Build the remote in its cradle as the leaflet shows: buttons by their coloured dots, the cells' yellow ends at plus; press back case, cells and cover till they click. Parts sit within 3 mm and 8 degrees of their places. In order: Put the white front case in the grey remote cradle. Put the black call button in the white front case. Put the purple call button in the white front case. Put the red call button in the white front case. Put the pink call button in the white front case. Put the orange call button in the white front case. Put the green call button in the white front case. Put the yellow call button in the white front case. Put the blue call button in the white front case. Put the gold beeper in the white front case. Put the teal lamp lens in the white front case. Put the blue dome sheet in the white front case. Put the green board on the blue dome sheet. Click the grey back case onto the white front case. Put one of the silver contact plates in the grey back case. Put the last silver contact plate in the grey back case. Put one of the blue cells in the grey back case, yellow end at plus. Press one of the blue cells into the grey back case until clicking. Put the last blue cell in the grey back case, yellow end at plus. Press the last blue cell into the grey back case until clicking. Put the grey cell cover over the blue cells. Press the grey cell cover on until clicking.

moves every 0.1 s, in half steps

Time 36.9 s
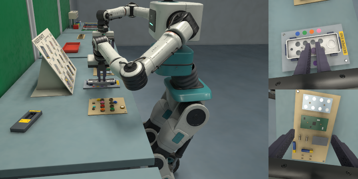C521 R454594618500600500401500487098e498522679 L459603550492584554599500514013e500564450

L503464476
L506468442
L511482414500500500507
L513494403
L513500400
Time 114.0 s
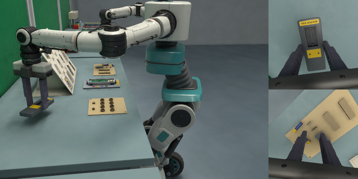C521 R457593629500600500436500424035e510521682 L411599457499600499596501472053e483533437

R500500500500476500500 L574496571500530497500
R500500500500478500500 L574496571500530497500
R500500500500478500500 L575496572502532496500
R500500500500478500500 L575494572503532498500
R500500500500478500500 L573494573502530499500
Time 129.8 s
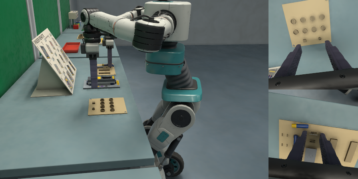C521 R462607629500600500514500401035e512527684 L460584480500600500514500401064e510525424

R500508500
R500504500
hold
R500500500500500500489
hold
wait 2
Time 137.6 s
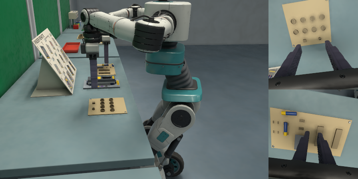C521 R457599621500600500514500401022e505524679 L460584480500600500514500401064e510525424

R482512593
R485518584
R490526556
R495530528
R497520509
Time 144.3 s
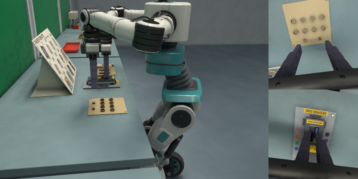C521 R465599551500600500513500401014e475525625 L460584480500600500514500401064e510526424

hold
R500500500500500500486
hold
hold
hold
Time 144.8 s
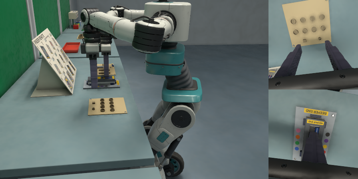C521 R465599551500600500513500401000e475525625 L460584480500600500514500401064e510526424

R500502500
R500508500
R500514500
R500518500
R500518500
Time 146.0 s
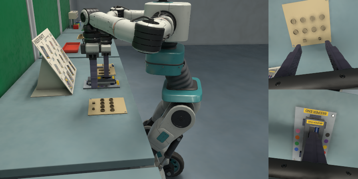C521 R465599551500600500513500401000e475525625 L460584480500600500514500401064e510526424

R501466533500518500500
R502482559500530500521
R503494574500534500500
R504504575500536500500
R502508577502536499500
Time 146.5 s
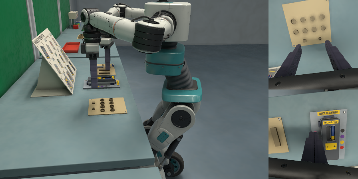C521 R466594567499600499486499401011e479522641 L460584480500600500514500401064e510526424

R502508577502536499500
R502508577500536500500
R502508577500536500500e533498565
R502506577502536499500e535496561
R502506577502536499500e540496560
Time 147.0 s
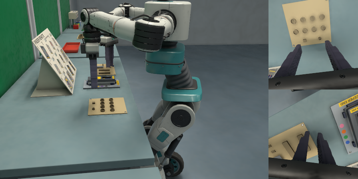C521 R466596588499600500453500412021e488522660 L460584480500600500514500401064e510524424

R502508577500536500500
R500506578500536500500
R500506578502536499500
R500508578502536499500
R500508578500536500500
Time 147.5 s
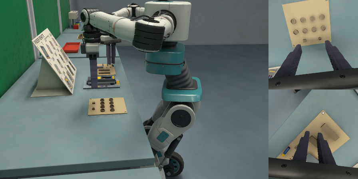C521 R466598610500600500425500434021e501523676 L460584480500600500514500401064e510525424

R500506578500536500500
R500506578502534499500
R500508578502536499500
R500512578500536500500
R499516572500534500500e546502524
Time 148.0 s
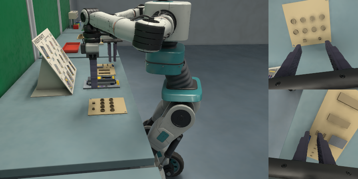C521 R467600631500600499407500463021e517525687 L460584480500600500514500401064e510525424

R498524550502526499500e530500515
R499530527503516500500
R499520513
R500506503
hold
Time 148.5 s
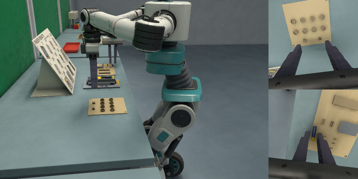C521 R466605639500600500403500476021e521526689 L460584480500600500514500401064e510525424

hold
hold
R499508498500502500500
R497514500
R497516500
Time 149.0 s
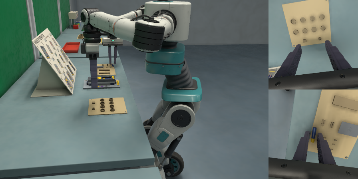C521 R466607639500600501403500477021e521526689 L460584480500600500514500401064e510525424

R499512498
R500508500
hold
hold
R500500500498500501488
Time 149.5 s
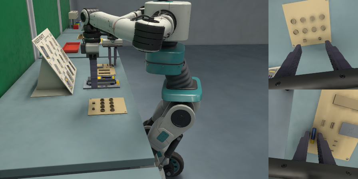C521 R466609639500600501403500477021e520527689 L460584480500600500514500401064e510525424

hold
hold
hold
hold
hold
R500480500
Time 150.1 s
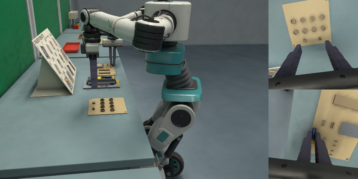C521 R466609639500600500403500477010e521527689 L460584480500600500514500401064e510525424

R501460494502496499500
R501456473500482500500
R499464450500468500500
R498478433502464499500
R497488426499464498500
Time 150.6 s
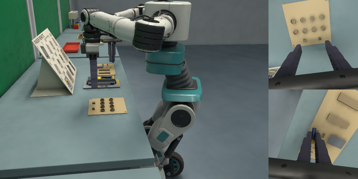C521 R466599627500600500411500455010e515524686 L460584480500600500514500401064e510525424

R498492423499464498500
R499494425500464500500e448488463
R499494425500464500500e447490459 Le500500500
R499494425500464500500e449498458
R498494423498464501500e450498452 Le502496499
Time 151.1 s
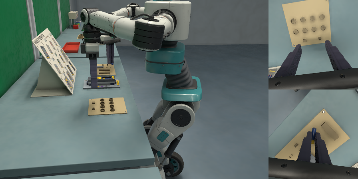C521 R466597606500600500432500427010e499522674 L460584480500600500514500401064e510524424

R498496423497464500500e453498450
R498494423500464500500
R498492423500464500500
R499494425498464501500
R499494425498464501500
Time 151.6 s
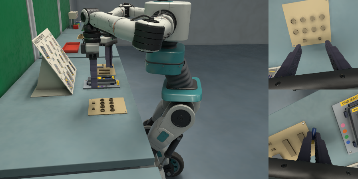C521 R465596585500600500461500408010e487522658 L460584480500600500514500401064e510525424

R499494425500464500500
R498494423500464500500
R498494423497464500500
R499494425497464500500
R499496425500464500500
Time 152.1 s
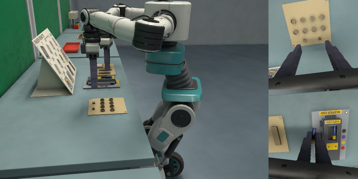C521 R465594566501600500492500400010e478522639 L460584480500600500514500401064e510525424

R499498428501466502500
R498510445498474501500
R499520464498484501500
R499516484498492501500
hold
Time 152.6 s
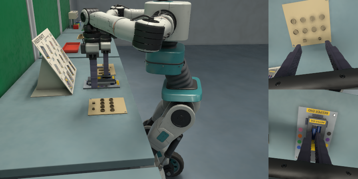C521 R465597552500600500514500401010e476524627 L460584480500600500514500401064e510525424

hold
hold
R501508502
R501514502
R501516502
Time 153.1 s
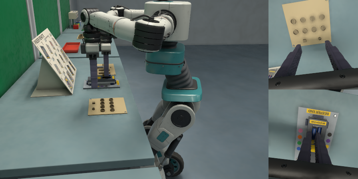C521 R465599553500600500514500401010e476525627 L460584480500600500514500401064e510525424

R500514500
R500508500
R500504500500500500504
hold
hold
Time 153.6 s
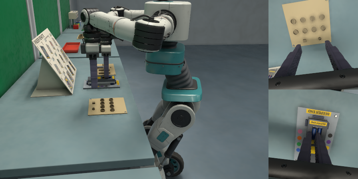C521 R465601553500600500514500401014e476526627 L460584480500600500514500401064e510525424

hold
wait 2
R500494500
R500488500
R500492493
R501496487
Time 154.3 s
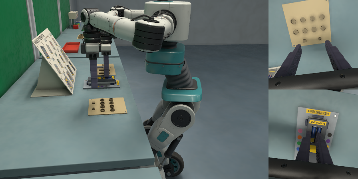C521 R465599552500600500514500401014e476525627 L460584480500600500514500401064e510525424

R502498489
hold
R500500500
R500500500500500500486
hold
hold
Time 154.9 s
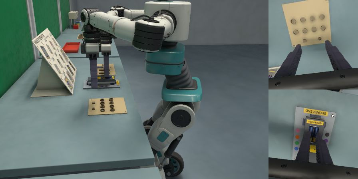C521 R465599551500600500514500401014e475525625 L460584480500600500514500401064e510525424

hold
hold
hold
R500502500
R500508500
R500516500
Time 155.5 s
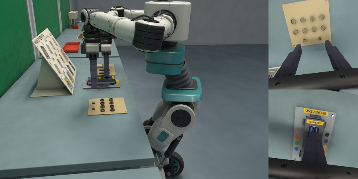C521 R465600551500600500514500401000e475525625 L460584480500600500514500401064e510525424

R500518500
R501518502
R500518503
hold
hold
R501500502
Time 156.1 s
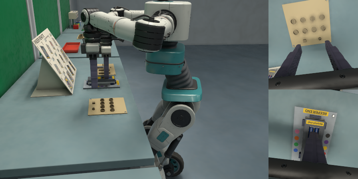C521 R465602551500600500514500401000e475526625 L461584480500600500514500401064e510525424

R501488502
R500470503
R497460509
R489468537
R482482569500500500540
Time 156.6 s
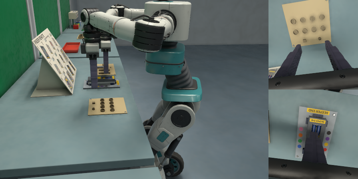C521 R464595555500600500514500401000e476523629 L460584480500600500514500401064e510525424

R477496589500500500540
R476506595502500499540
R477510596502500499538
R475510598
R475510598e535496571
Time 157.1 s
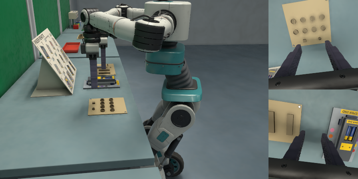C521 R457596581500600500514500401044e483523652 L460584480500600500514500401064e510525424

R475510598
R474508596
R475510598
R475510598
R474510596
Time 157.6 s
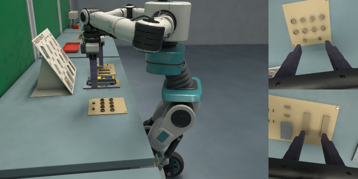C521 R450598608500600500514499401044e494524669 L460584480500600500514500401064e510525424

R475514590
R480520583
R487526555
R492528527
R496518508
